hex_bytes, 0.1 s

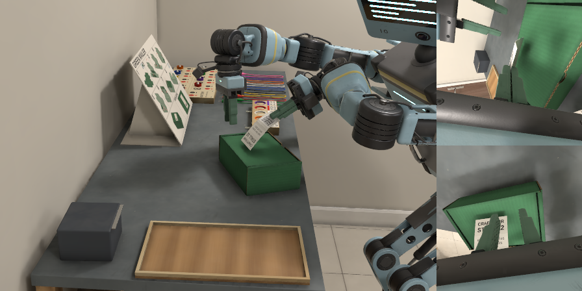R 44 514 1417, 6 99 -12, -29 13 95, 32. L 164 496 1390, -82 51 -25, 49 86 14, 0. Base. Camera 665, 1 39 92, 100 -2 0

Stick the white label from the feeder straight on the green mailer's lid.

800800800800800800B68800800800800800800FFF80D8017FE
